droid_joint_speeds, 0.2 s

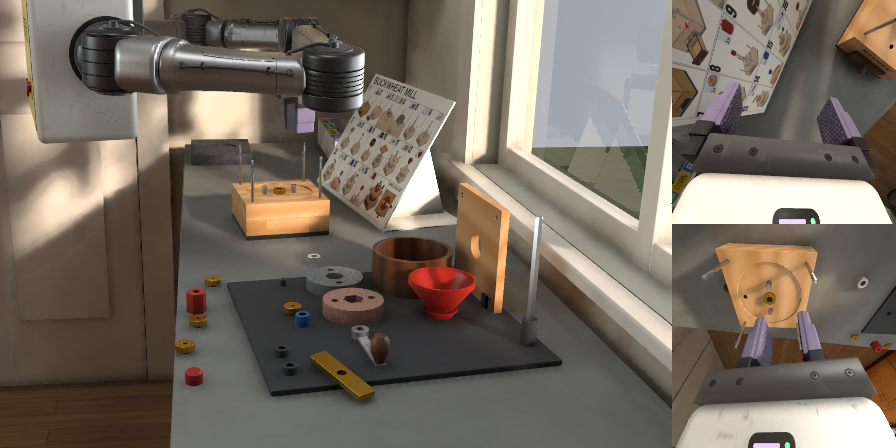R joints 87 36 -83 123 91 -95 79, 411 -108 219, 1 0 -100, 14 -99 0, 34. L joints 84 47 -85 100 98 -65 -24, 562 165 201, 13 -46 -88, -96 -26 0, 94. Torso joints 353. Base. Camera -142 -1784 563, 34 89 -30, 94 -35 2

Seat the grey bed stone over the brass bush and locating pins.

[0.12, 0.62, -0.01, 0.32, 0.20, 0.03, 0.01, 0.22, 0.04, 0.00, 0.02, 0.00, 0.03, -0.04, 0.01, 0.00, -0.026, 0.000, 0.000, 0.00]
